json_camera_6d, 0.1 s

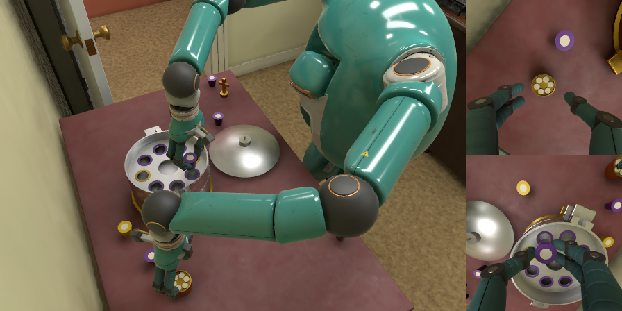R -103 4 951, 0 66 76, -66 57 -49, 24, tips 0 -20 145, 12 21 147, -12 21 147. L -119 249 840, 0 66 75, 34 -71 62, 62, tips 0 40 146, 12 -40 147, -12 -39 147. Base. Camera 1680, 0 -66 -75
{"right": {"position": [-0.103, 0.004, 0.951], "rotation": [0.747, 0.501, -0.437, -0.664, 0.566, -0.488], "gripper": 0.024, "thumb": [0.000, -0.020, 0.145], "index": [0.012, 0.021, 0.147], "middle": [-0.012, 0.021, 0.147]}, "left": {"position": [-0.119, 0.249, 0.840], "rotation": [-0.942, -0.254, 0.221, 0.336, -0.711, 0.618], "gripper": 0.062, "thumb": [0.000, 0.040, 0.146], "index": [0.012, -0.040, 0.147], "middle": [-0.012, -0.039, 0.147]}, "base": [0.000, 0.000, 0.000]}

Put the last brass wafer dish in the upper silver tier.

{"right": {"position": [-0.104, 0.007, 0.955], "rotation": [0.747, 0.501, -0.437, -0.665, 0.562, -0.491], "gripper": 0.009, "thumb": [0.000, -0.016, 0.144], "index": [0.012, 0.018, 0.146], "middle": [-0.012, 0.017, 0.146]}, "left": {"position": [-0.120, 0.259, 0.852], "rotation": [-0.942, -0.255, 0.218, 0.336, -0.708, 0.622], "gripper": 0.063, "thumb": [0.000, 0.040, 0.146], "index": [0.012, -0.040, 0.147], "middle": [-0.012, -0.039, 0.147]}, "base": [0.000, 0.000, 0.000]}
